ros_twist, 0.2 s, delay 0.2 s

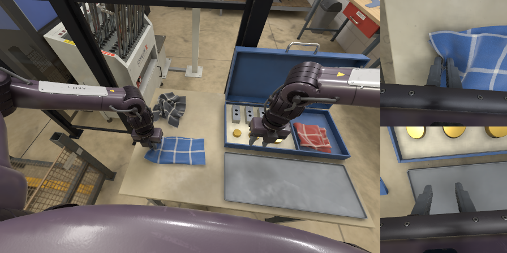R 435 -207 131, 0 0 -100, 0 -100 0, 38. L 428 213 16, 0 -3 -100, 4 -100 3, 8. Base. Head 7 56. Camera 127 9 648, 56 7 -83, 12 -99 0

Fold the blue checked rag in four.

right_twist: {linear: {x: 0.000, y: 0.000, z: 0.000}, angular: {x: 0.00, y: 0.00, z: 0.00}}
right_gripper: {position: 0.038}
left_twist: {linear: {x: 0.006, y: -0.083, z: 0.101}, angular: {x: 0.08, y: 0.01, z: 0.08}}
left_gripper: {position: 0.007}
cmd_vel: {linear: {x: 0.000, y: 0.000}, angular: {z: 0.00}}
head: {pan: 0.00, tilt: 0.00}
